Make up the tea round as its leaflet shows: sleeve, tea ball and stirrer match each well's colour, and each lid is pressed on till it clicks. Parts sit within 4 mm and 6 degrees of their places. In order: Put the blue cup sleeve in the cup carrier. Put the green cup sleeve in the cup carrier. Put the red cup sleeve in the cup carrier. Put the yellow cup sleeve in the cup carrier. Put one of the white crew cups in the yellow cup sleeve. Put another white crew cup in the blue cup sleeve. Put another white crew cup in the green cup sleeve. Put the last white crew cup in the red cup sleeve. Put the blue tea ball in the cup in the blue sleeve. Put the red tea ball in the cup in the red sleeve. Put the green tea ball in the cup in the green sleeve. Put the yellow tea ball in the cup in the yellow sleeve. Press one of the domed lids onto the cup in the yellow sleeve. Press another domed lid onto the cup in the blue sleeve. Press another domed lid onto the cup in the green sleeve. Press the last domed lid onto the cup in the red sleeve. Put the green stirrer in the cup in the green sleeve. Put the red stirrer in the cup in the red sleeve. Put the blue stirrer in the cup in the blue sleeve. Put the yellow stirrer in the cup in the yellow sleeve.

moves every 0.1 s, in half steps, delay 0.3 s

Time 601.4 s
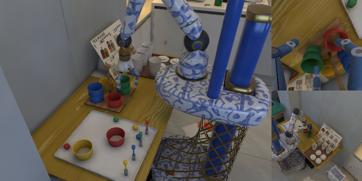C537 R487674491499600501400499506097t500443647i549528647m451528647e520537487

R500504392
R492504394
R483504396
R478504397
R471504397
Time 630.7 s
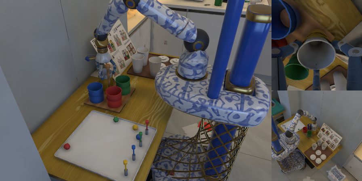C537 R453678530499600501524500597082t500451646i542524647m457524646e498560492

hold
hold
hold
hold
R500496500
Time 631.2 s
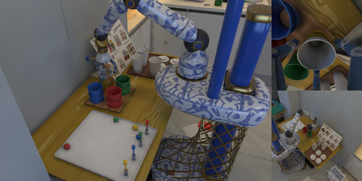C537 R453678530499600501524500597097t500443646i549528647m451528646e498560492

R500482500
R500466500
R503448503
R505438509
R512432524
R518432545
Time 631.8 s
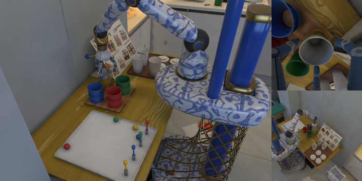C537 R453671531499600501524500597098t500443646i549528647m451528646e501556491

R528446570
R535466588
R537484596
R541496598500498497500
R544504596502488499500
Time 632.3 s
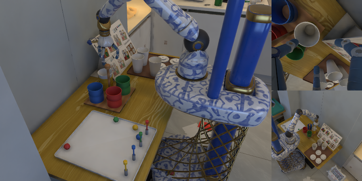C537 R458656545499600501523500597098t500443646i549528647m451528646e507549497

R547506593502476499500
R551506585500468500500
R551506577500464500500
R552504568500464500500
R555502561502464499500
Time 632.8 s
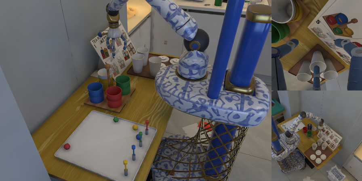C537 R470657570500600500508500600098t500443646i549528647m451528646e510552513

R556504557502464499500
R558504553500464500500
R560504549500464500500
R563504547500464500500
R565506545500464500500
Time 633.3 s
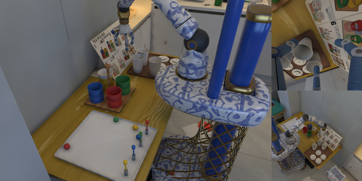C537 R485658587500600500474500596098t500443646i549528647m451528646e517553525

R566510547500464500500
R568516546502466499500
R565522543500468497500
R556528537499472498500
R541534529500478500500
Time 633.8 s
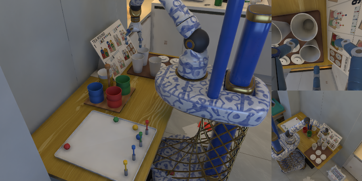C537 R502661600499600500443499582098t500443646i549528647m451528646e527554536

R525536518502484499500
R513532510502488499500
R505518503500494500500
R503506500
hold
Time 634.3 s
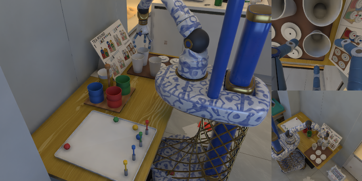C537 R512669607500600500428500569098t500443646i549528647m451528646e531559543

hold
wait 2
R495510497t500499500i501501500m499501500
R491522495
R493532495
R499534498i501500500
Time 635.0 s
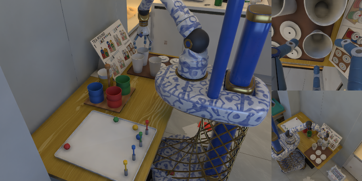C537 R512670607500600500428500569098t500443646i549528647m451528646e531560544

R500530500
R500524500
R500514500
R500504500
hold
